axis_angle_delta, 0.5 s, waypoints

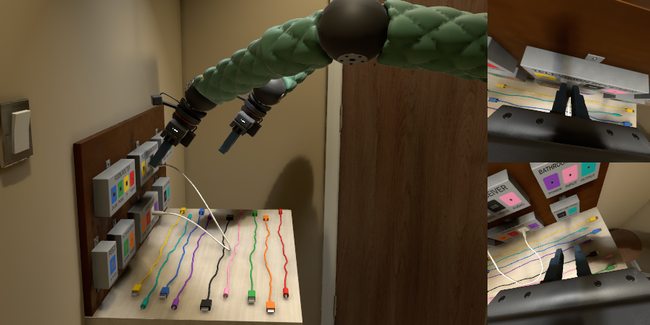R 871 -231 1036, 59 -10 -80, -17 -99 0, 21. L 1032 -50 1034, 59 0 -81, -2 -100 -1, 11. Base. Camera 759 1258 1300, 4 -98 -20, -100 -4 0

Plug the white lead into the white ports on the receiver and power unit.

right position: 0.0 0.0 0.0
left position: 0.0 0.0 0.0; rotation: -0.26 -0.97 -0.01 1.3; gripper: 2.2
base: 0.0 0.0 0.0
